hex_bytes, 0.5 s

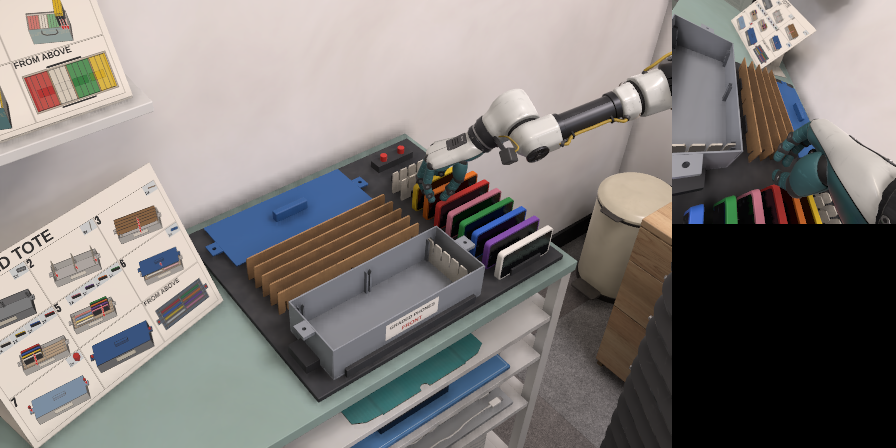R 192 982 1185, -12 99 0, -99 -12 1, 10, tips 15 34 125, 24 59 125, 6 59 125, -10 40 66, -22 39 59. Base. Camera 1106, -1 67 75, 100 1 0

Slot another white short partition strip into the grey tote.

4A78A682F82678CC80E7B800800800800800800800800800800800800800800800800800800
